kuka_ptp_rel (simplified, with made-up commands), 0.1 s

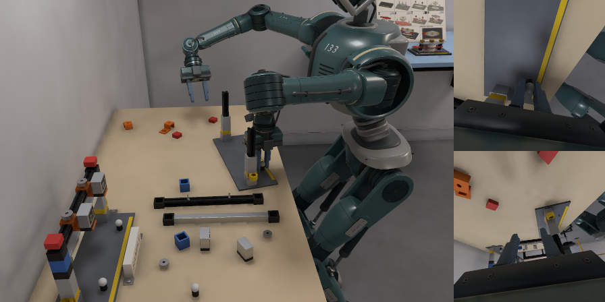R joints 98 54 -117 74 -37 73 82, 497 -268 139, -13 64 -76, -98 -21 0, 44. L joints 97 20 -122 123 -101 61 26, 301 59 40, 0 -1 -100, -98 -21 0, 17. Torso joints 350. Base. Camera 477 1141 734, -5 -86 -51, -100 6 -1

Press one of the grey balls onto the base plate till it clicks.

L: PTP_REL {A1 -0.22, A2 -0.02, A3 -0.15, A4 -0.11, A5 -0.28, A6 -0.10, A7 0.04}
L: GRIP(0.0)
